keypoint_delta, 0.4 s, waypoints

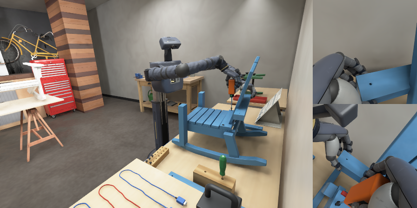R 542 256 1106, 1 100 0, 83 -1 -56, 36, tips 17 20 124, 21 71 125, 4 70 125, -13 69 121, -28 67 109. L 652 334 1103, -36 76 -54, -83 0 56, 43, tips 15 -17 124, 21 -75 125, 5 -76 126, -12 -67 121, -28 -71 109. Base. Camera 664, -2 30 95, 100 7 0

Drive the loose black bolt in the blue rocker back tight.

R499513495509499493484501509t501533490i499481495m500490497r501497499l500500500 L503500499511501491487501508t504455483i500526492m500517494r501501500l500500500 B500500500
